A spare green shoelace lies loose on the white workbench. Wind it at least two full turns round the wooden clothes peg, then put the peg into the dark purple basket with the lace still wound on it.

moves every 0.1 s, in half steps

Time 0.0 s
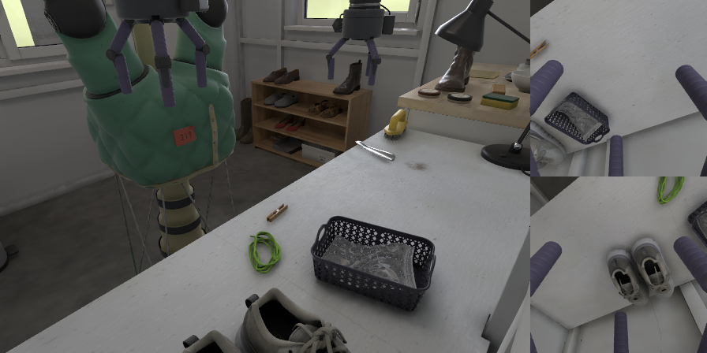C528 R467527358500600500568500573102e404425403 L551541443500600500568500573102e513430504

R499498502500500500492 L499498502500500500494
R503504507500502500500 L489504495
R511518516500506500476 L473516486500498500480
R523536528500512500500 L449536473500496500500
R534556540500520500461 L428554460500494500468
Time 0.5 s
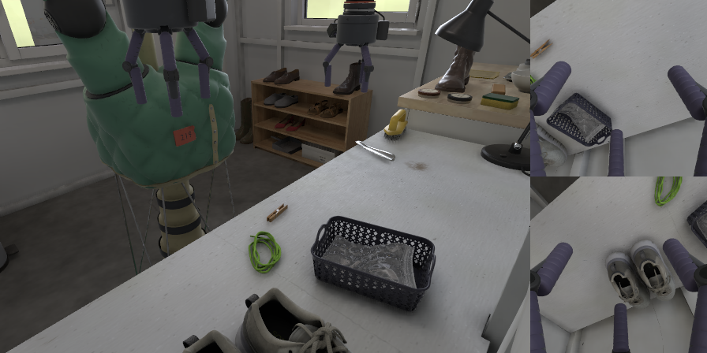C528 R469531361500600500571500571078e405425403 L547545440500600500567500574083e513430502

R541570547500524500500 L411566450500494500500
R546576552500526500475 L404572445500492500482
R546578555498526499500 L399574442498492499500
R544578553498528499473 L399576442498492499479
R543582552499528497500 L401576443497492501500
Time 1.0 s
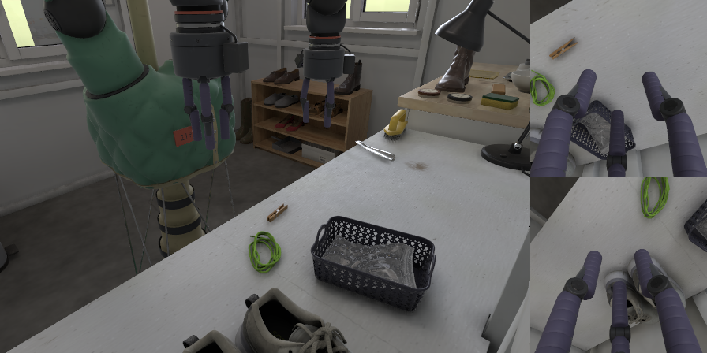C528 R479547371499600500583501556028e415430400 L528560428501600501563499578042e511436489

R538586545501528498500 L403578444499492502482
R532592539501522498500 L410586449499492502500
R528596531500514500500 L418598454
R519600526 L433610463498494499500
R513602517 L450620474
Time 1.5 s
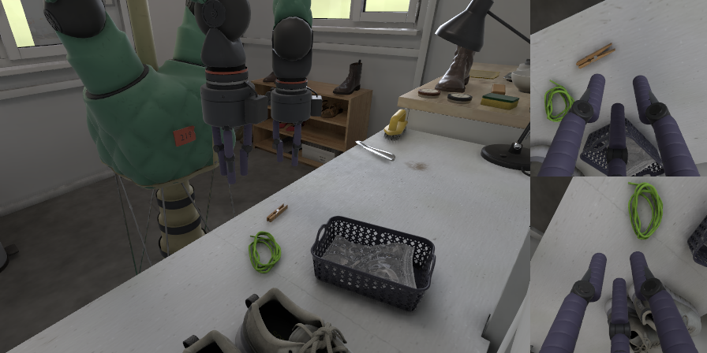C528 R485567377499600500589500546026e427440396 L511580418500600501559499581031e509447472

R505598510 L467620484
R503592507 L483614494
R500574504 L492596497
R500558504 L496576502
R499536502 L499548502
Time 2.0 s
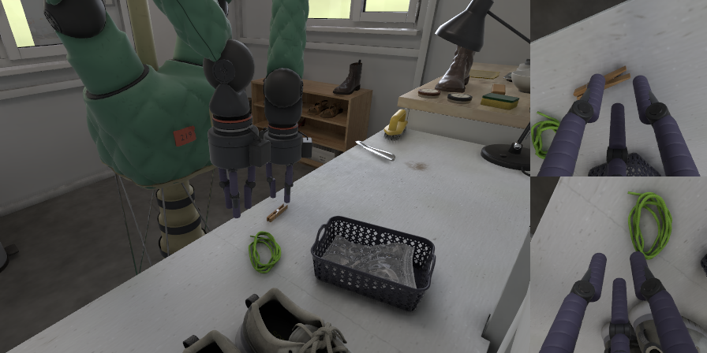C528 R486584378499600500589500546026e435451391 L508601417500600500559500581031e510463462

L499524502
hold
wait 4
L501496503
R500494504 L500494504
hold
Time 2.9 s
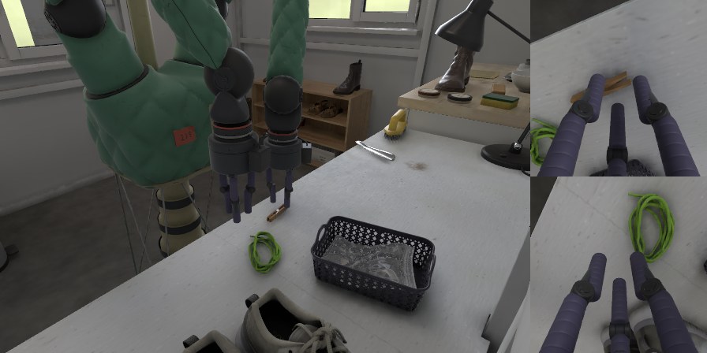C528 R486585378500600500589500546026e435453390 L508603417500600500559500581031e511466461

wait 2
R499496502
L501500503
L503504502
L506508501499498502500
L506510501
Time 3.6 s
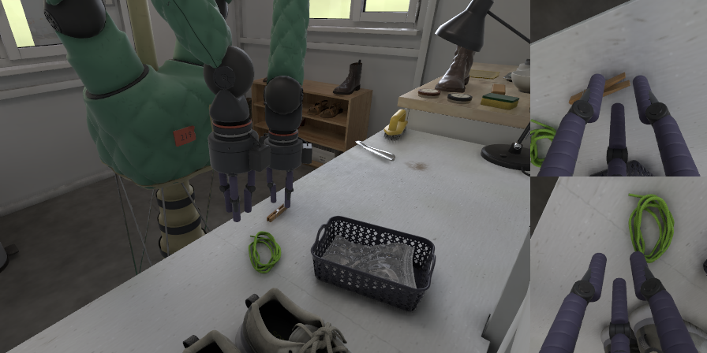C528 R486585379500600500589500546026e435453391 L509604417500600500559500581031e511467461

L506510501
L503512502
L501512503
L499512502
L499512502
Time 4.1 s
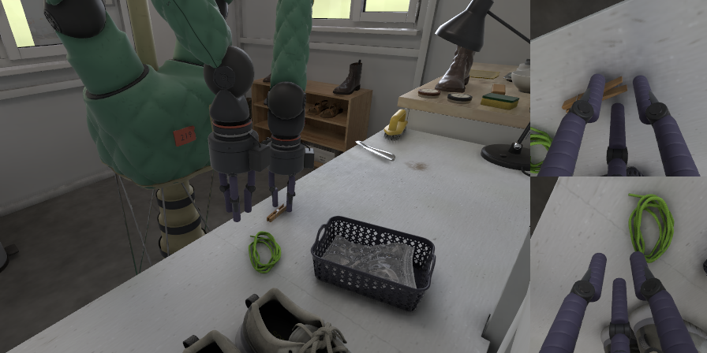C528 R486585378500600500589500546026e435453391 L509607417499600500558501582031e512469461

L499512502
L499514502
L499514502
L499498502
hold
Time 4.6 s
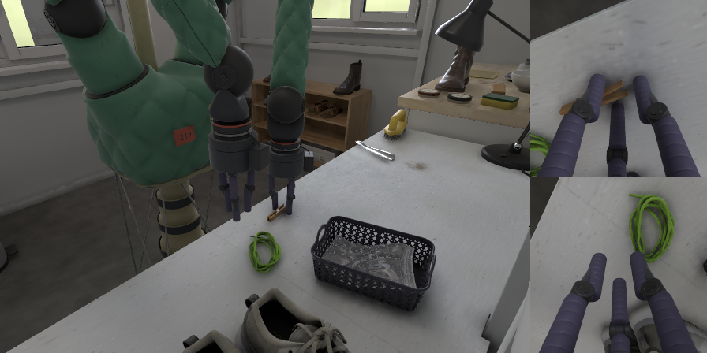C528 R485585379500600500589500546026e435453391 L509608417500600500558500582031e513471460

hold
hold
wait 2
L498496503500500500469
L497496505
hold
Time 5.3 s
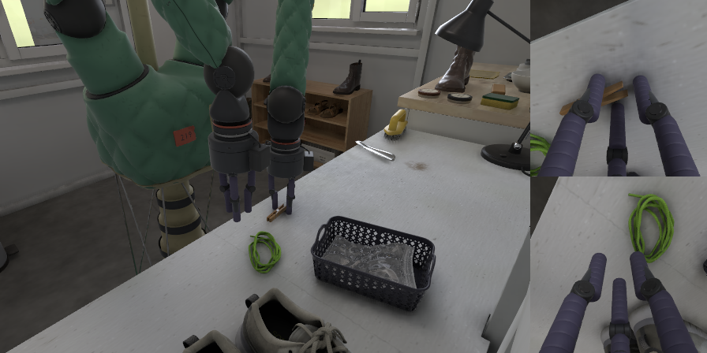C528 R486585378500600500589500546026e435453391 L509608417500600500558500582030e513471460

hold
L498498503
hold
hold
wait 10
R503498507 L504478509
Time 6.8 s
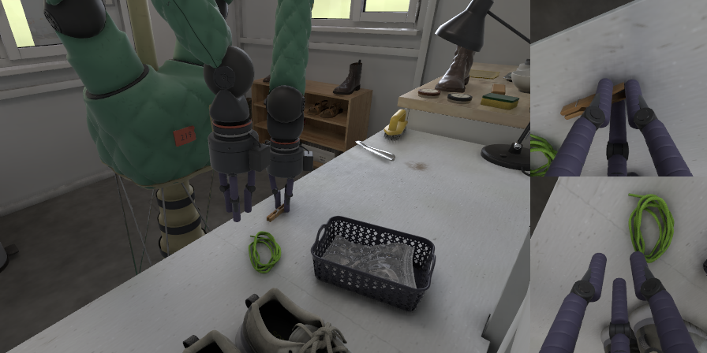C528 R486585378500600500589500546026e435453391 L509608417500600500558500582015e512471460

R507500511 L511456516
R513502517 L523418524
R517504522 L527396529499500502500
R520506524 L527390524493502507500
R521510527 L520402517484502514500
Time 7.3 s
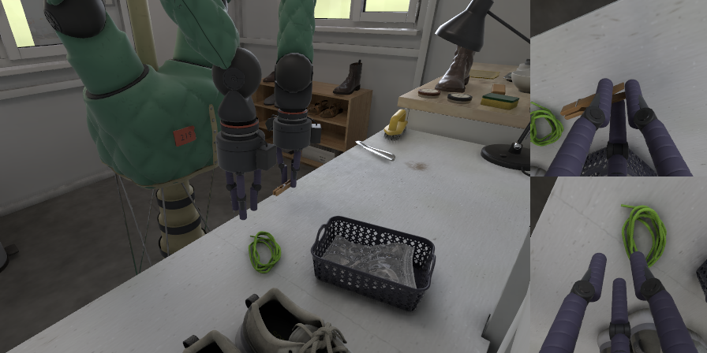C528 R489586382500600500589500546026e438454392 L513592422498600498558503581015e513458469

R522512525 L512422507475504522500
R520514524 L506436501469506528500
R518516521 L505446496466508528500
R513518520 L503450495464508527500
R513520517 L504450493465508526500
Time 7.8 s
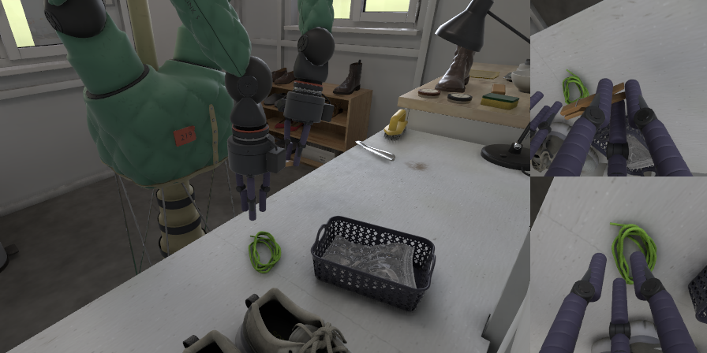C528 R493590386499600500589500546026e442457393 L515580422479595477559531575015e519448481

R514522516 L503446492464506527500
R512526515 L502444489463506529500
R509528515 L501442487460508530500
R507528511 L501444487462508528500
R506526509 L501446487465506526500
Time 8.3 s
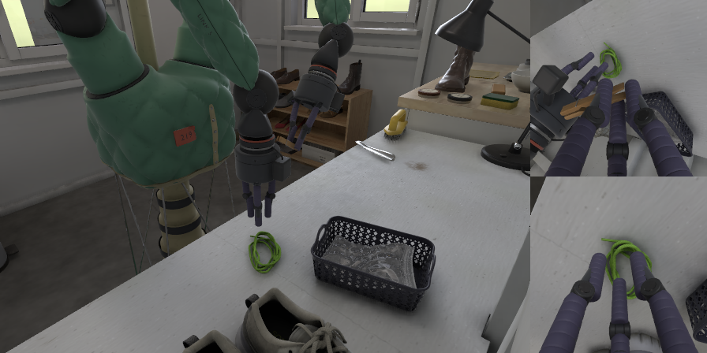C528 R495596389499600500589500546026e446462394 L515569420460581457553559561015e523447492

R505520508 L500456488470506522500
R504514505 L500464493478504517500
R501508503 L500476496485502512500
L498486499
L497494501496500502500
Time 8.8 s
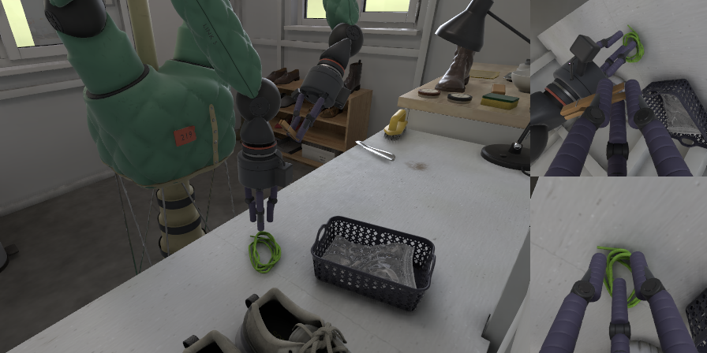C528 R496599389500600500589500546026e448464394 L516564418452571448548571552015e525448495

hold
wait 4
L497496501
R497498501 L497496498
hold
hold
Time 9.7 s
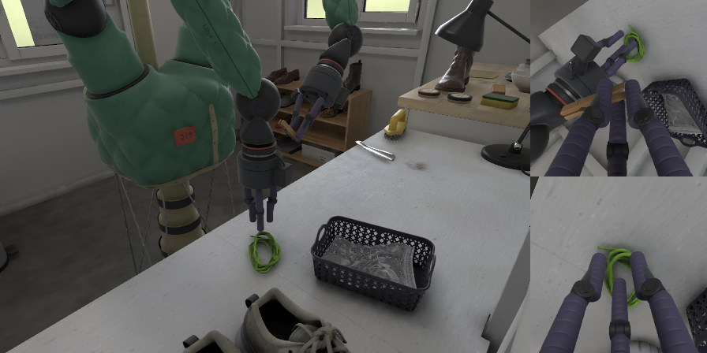C528 R496599389500600500589500546026e448464394 L515564418452571448548571552015e525448495

hold
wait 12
R500508504
R502518508
R504526509
R503528507499498497500
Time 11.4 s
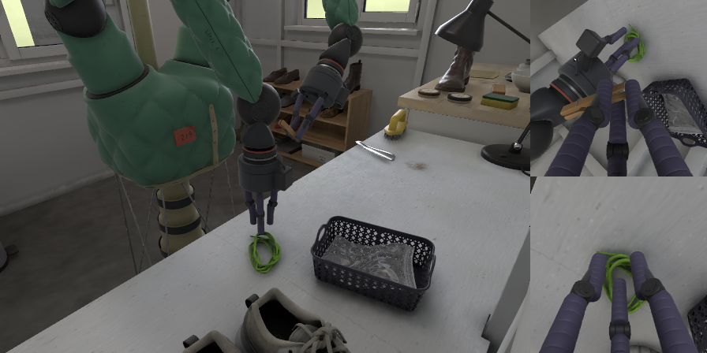C528 R496601390500600500589500546026e449467394 L515564418452571448548571552015e525448495

R502524504
R499518502
R500508500500500500500
hold
hold
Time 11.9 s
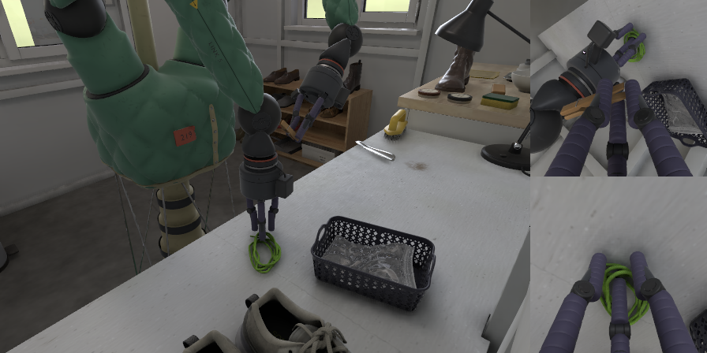C528 R497605390500600500589500546026e450470393 L515564418452571448548571552015e525448495

R497498501500500500474
hold
hold
hold
hold
R499496502
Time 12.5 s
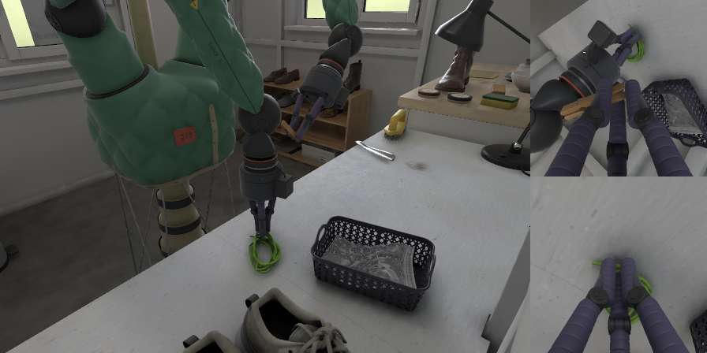C528 R497605390500600500589500546005e450470393 L515564418452571448548571552015e525448495

hold
hold
hold
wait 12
R498476499
R500450500
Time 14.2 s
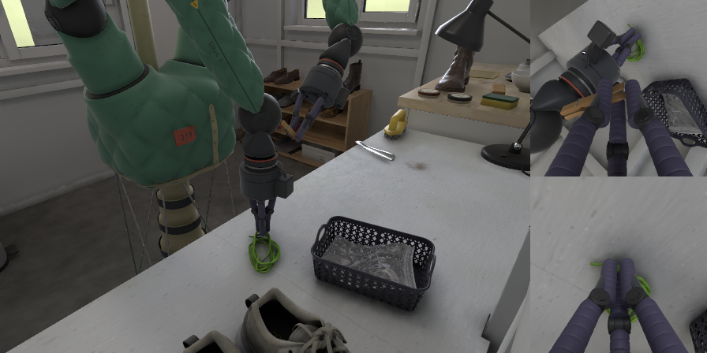C528 R497605391500600500589500547004e450469393 L515564418452571448548571552015e525448495

R502412497
R503384495
R506368487503500499500
R508368484507500497500
R510390480519498493500
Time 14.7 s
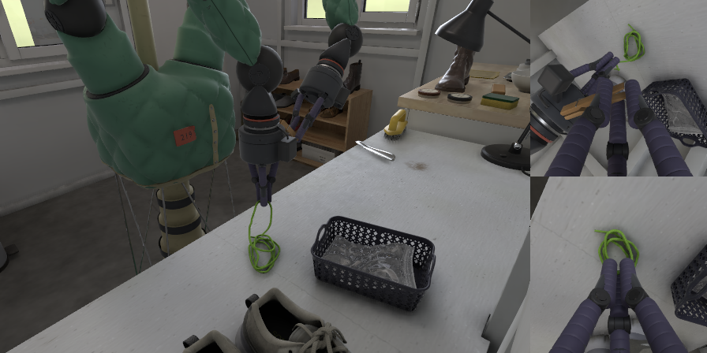C528 R498584389501600501589499546004e443454396 L515564418452570448548571552015e525448495

R512414481529496487500
R512434481539496482500
R513442480543496480500
R515442476544496478500
R516442475544496478500 L496496500
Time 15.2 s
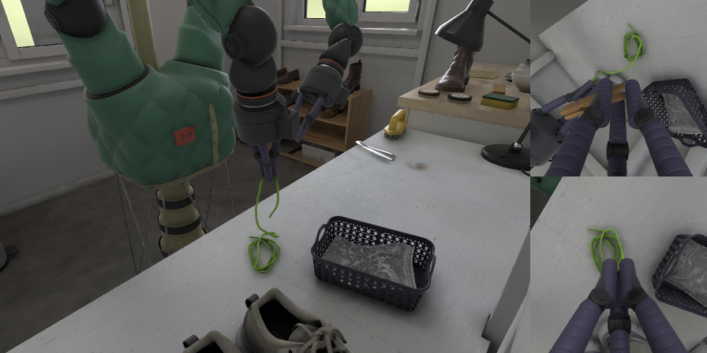C528 R500569384511596525586478546004e435448391 L515564418452571448548571552015e525448495

R519440474545496476500 L487496487
R519442474545496476500 L475494468
R518442471545494476500 L460492442
R516442470544494478500 L448490421
R515444472541496479500 L440488406
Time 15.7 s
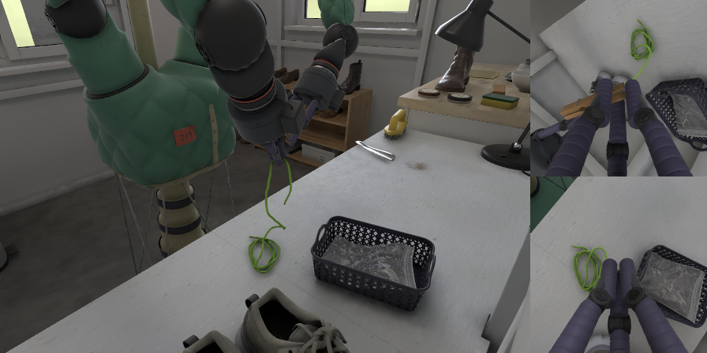C528 R504558379524581553579452537004e432453383 L510563410452571448548571552015e523448490

R513450475535496482500 L436488402
R509460482528498485500 L438488410
R507468488521498489500 L445488419
R503480495514498492500 L456488435
R503488499 L468490452
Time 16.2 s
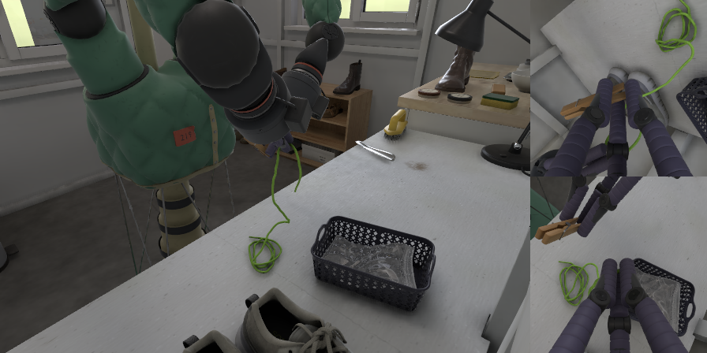C528 R506550374530566568573438528004e432459378 L499561392452571448548571552015e517449477

L482492472
hold
hold
hold
L499498502
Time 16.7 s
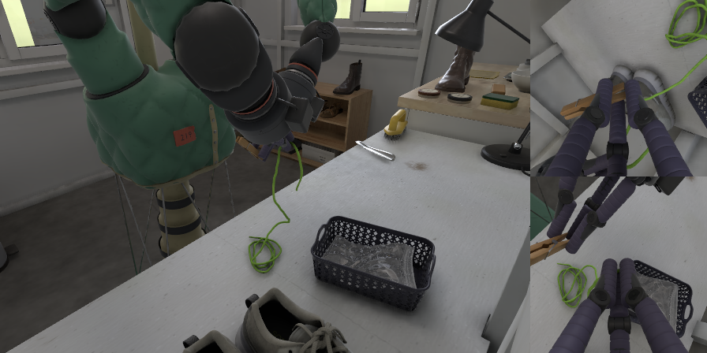C528 R507550374530565570573437527004e432460378 L496561388452571448548571552015e515450475

L499498502500502500500
hold
hold
hold
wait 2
R500498504 L501496506
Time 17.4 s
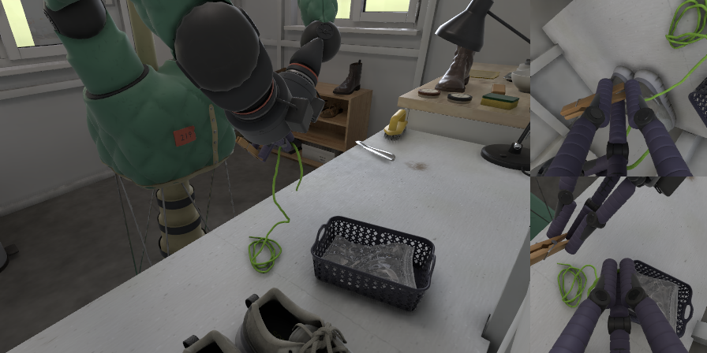C528 R507550374530565570573437528004e432460378 L496561388452571448548571552015e515450474

hold
hold
hold
hold
hold
hold
hold
R501496503
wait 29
R500494504499502502500
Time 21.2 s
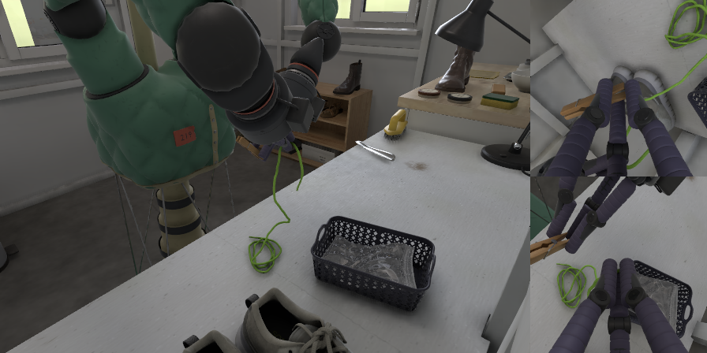C528 R507550374530565569573437528004e432460378 L497561388452571448548571552015e515450475

R497484512492504505500
R493468526484506507500
R482450548474512505500
R468440567464518501500
R448446581463524496500
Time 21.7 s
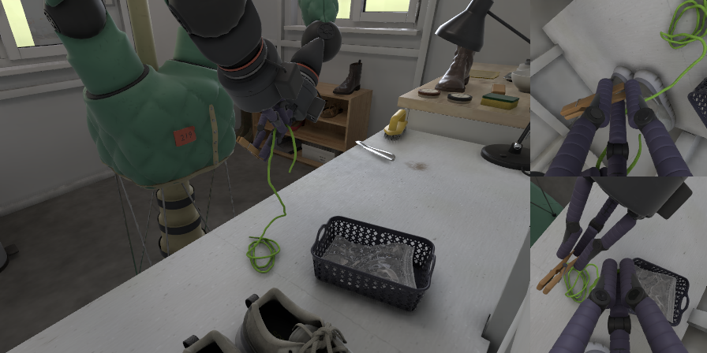C528 R504543382534576556576443531004e426447385 L497561388451571448548571552015e515450475

R431462584465528488500
R420492580474530477500
R412518570484530469500
R412546551495528462500
R415562534504522460500
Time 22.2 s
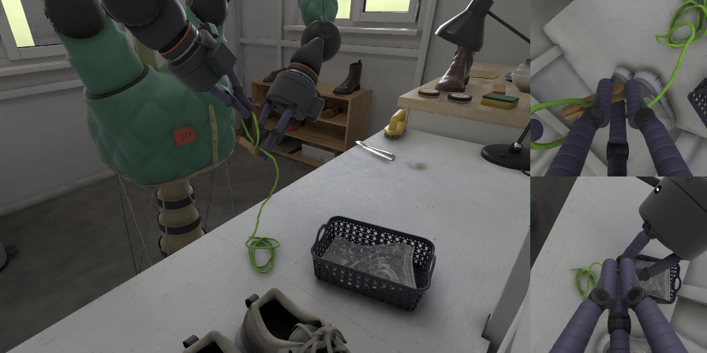C528 R488544396557573537570433523004e405432400 L497561388452571448548571552015e515450474

R424576512514516459500
R437580492521510459500
R452582468527502460500
R465578450532494463500
R481572432535486470500
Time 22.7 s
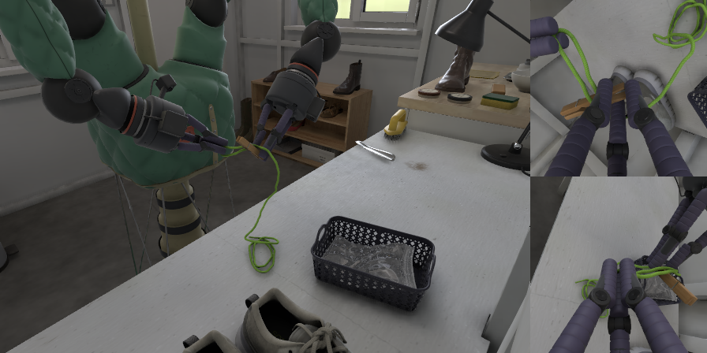C528 R477561391575547546550414507004e400450387 L497561388452571448548571552015e515450474

R496562420537480478500
R519548413535472489500
R540534409532466498500
R563516417524460510500
R581500430518460521500
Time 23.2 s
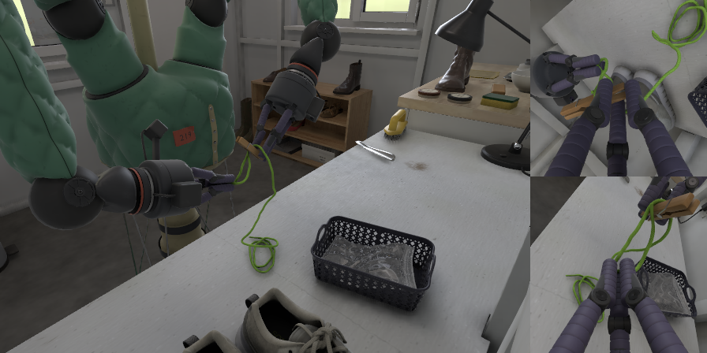C528 R483569373564531570546411497004e409476369 L497561388452571448548571552015e515450475

R593480449506462528500
R599462470496466533500
R592444491483472534500
R583432511475478536500
R566420529466486536500
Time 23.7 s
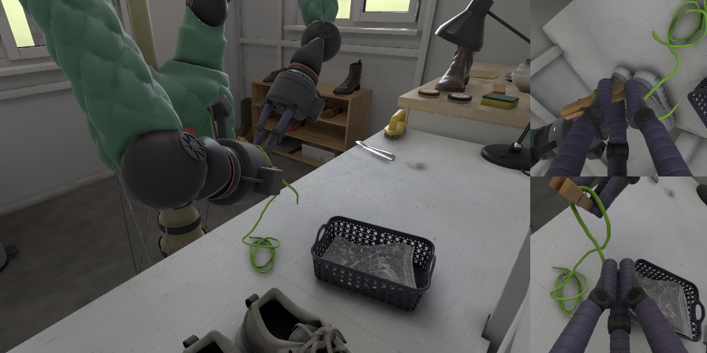C528 R502561369538548579565425514004e429479370 L497561388452571448548571552015e515450475

R549412542461494532500
R526408556458502526500
R504410566455510519500
R480420574456516510500
R461432577458520502500
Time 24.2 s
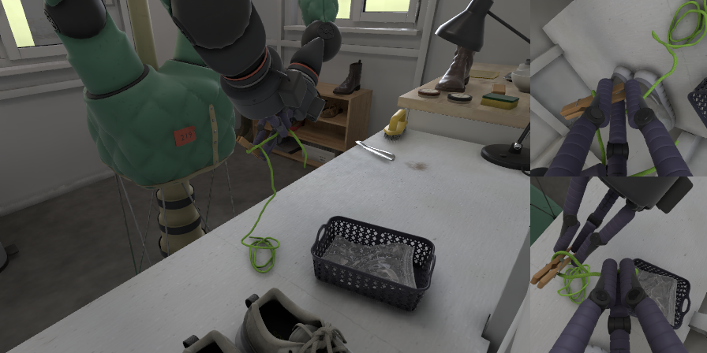C528 R505544380532574559576443530004e428452385 L497561388451571448548571552015e515450475

R442454579465526492500
R427476580469528481500
R417504573479530473500
R412528563488530467500
R413552545500526462500
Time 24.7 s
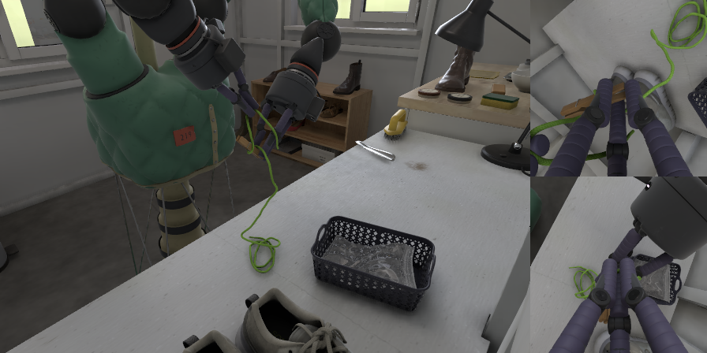C528 R490543395554575538572435525004e406434401 L497561389451571448548571552015e515450475

R418570527509520459500
R430580503516514458500
R441584482524508458500
R457580459529498461500
R470576442536490466500
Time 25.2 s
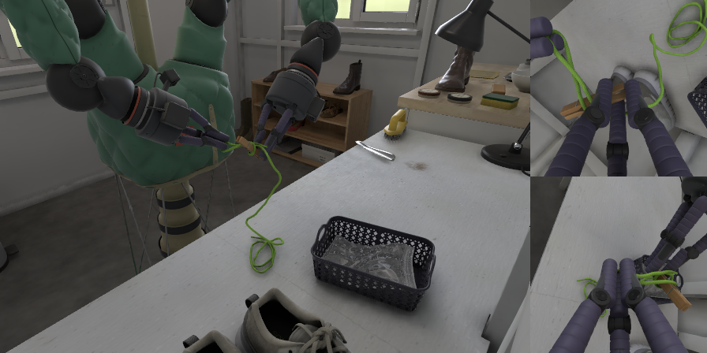C528 R478559393575551543552415509004e399448393 L497561388452571448548571552015e515450474

R489566427537482474500
R507554417537476483500
R528540414533470492500
R548526415528464504500
R569510423522462514500
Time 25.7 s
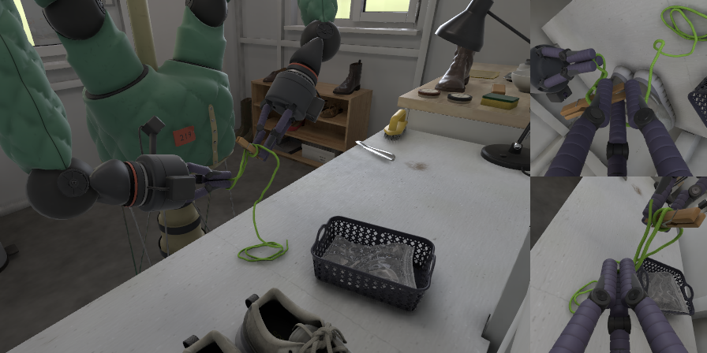C528 R481569375567531567544410497004e407475373 L496561388452571448548571552015e515450474

R586492438511460523500
R595474458500464531500
R596456477491468534500
R590440499482474536500
R578428518472482537500
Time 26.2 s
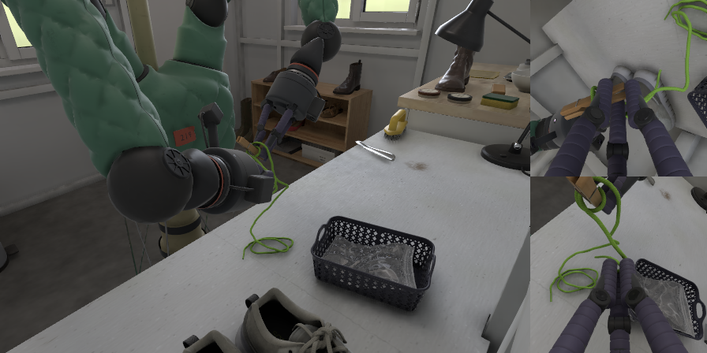C528 R500563368541544580563423511004e427482371 L497561388452571448548571552015e515450475

R559418534464490534500
R540410546459496529500
R517412560457504523500
R497416566457510516500
R476426572458516507500
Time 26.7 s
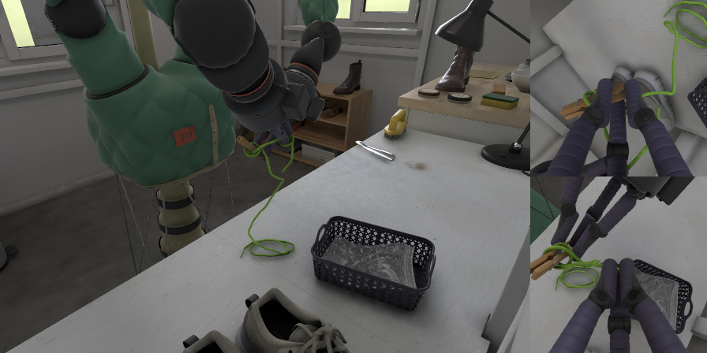C528 R506546378531571563575441529004e429458384 L497561388451571448548571552015e515450475

R459440573462522500500
R444458576466526491500
R428482575474528481500
R418504571479530473500
R412532558491528466500
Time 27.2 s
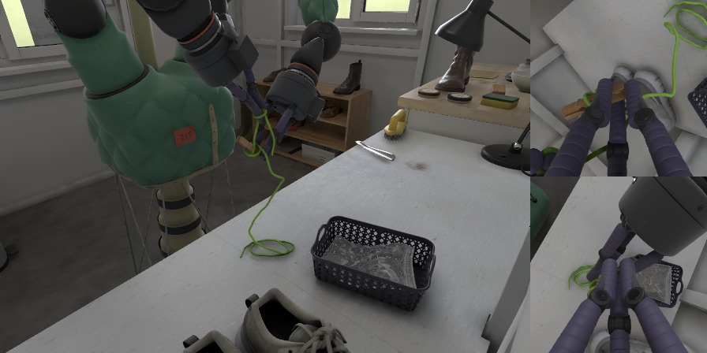C528 R493541393549578540574439527004e409437401 L497561388451571448548571552015e515450474

R414552543499526460500
R420570523509520459500
R431580502516514458500
R444582480525504459500
R459580460530498462500
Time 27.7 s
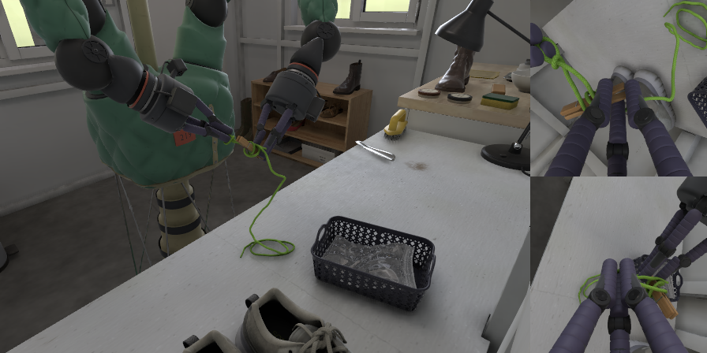C528 R479556395572556540556418512004e398446401 L497561388452571448548571552015e515450474

R475572442534490467500
R487564431535484474500
R500550427532480482500
R514540429530476490500
R520526442523478498500
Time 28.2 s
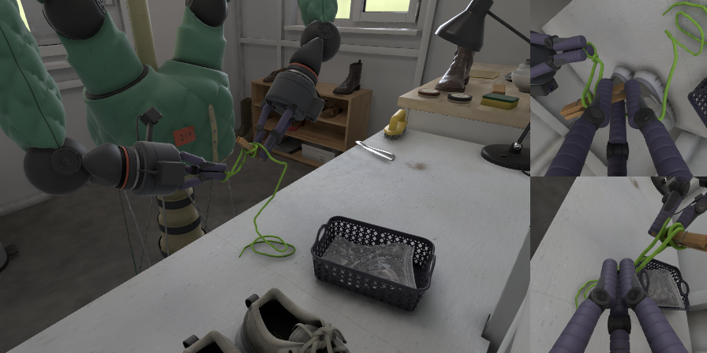C528 R478568380573533560543410498004e402471380 L496561388452571448548571552015e515450474

R523516455516482501500
R516506475508488503500
R509500489
hold
R502498501500500500500
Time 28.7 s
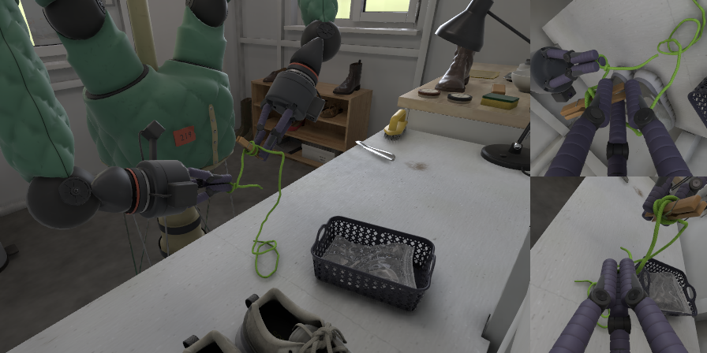C528 R480570376568530567544410496004e407479375 L497561388452571448548571552015e515450475

hold
hold
hold
hold
hold
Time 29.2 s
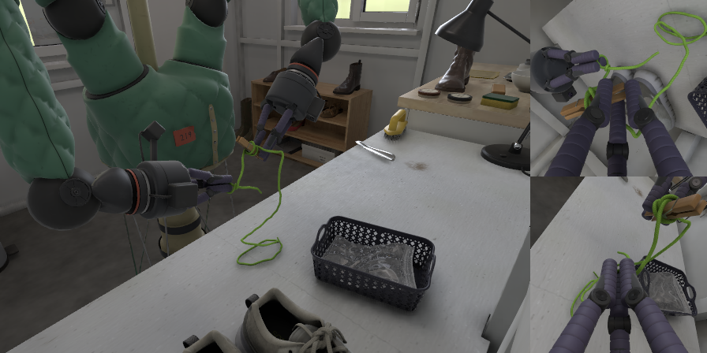C528 R481570375568530567544410496004e407480375 L497561388452571448548571552015e515450475

hold
hold
hold
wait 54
R512496491503494502500
R528496477506486506500
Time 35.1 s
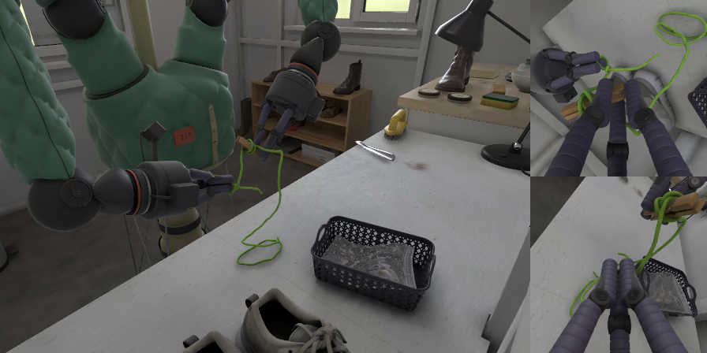C528 R481570375567530568544410496004e408480374 L497561388452571448548571552015e515450475

R554492463507476511500
R574484457505470519500
R587470467499468528500
R590456483492470532500
R584442501481476535500
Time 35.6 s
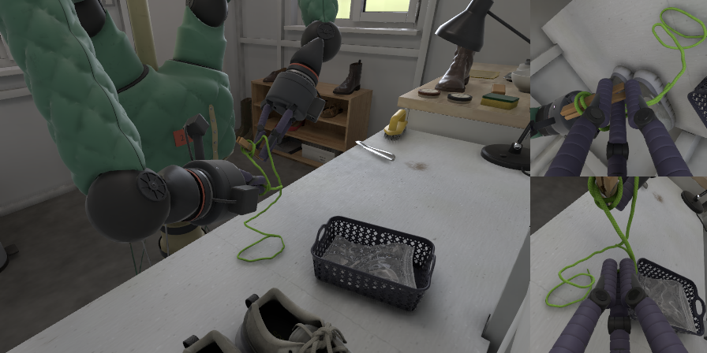C528 R497565368546539580558419506004e424486372 L497561388452571448548571552015e515450475

R573432515473482535500
R556422530467488531500
R542416542462496528500
R521414553457502523500
R500416564458510519500
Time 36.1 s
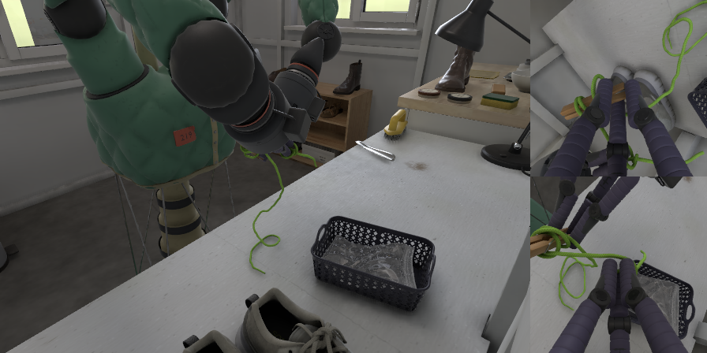C528 R506550374531565569573437527004e431467381 L497561388451571448548571552015e515450475

R478426569459516510500
R462436573461520502500
R447454573466524493500
R435472575472526485500e394408583
R425496571479528477500
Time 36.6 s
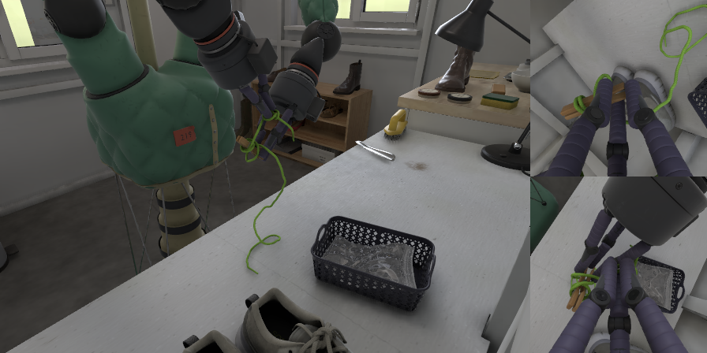C528 R498540389542579545576442530004e415442399 L497561388451571448548571552015e515450475

R419520563486528470500
R417544550496526465500
R420562538505522461500
R429576520513516461500
R438582501520510461500
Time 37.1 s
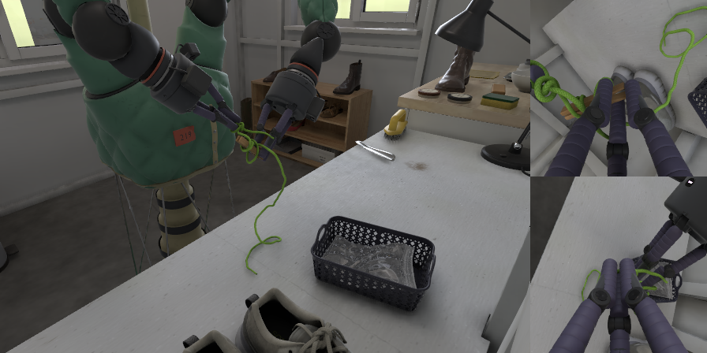C528 R482551397567564537563424517004e398442407 L497561388452571448548571552015e515450474

R452584479526502462500
R460584461529496464500
R475576445532490471500
R488568436531484477500
R503558431530480486500
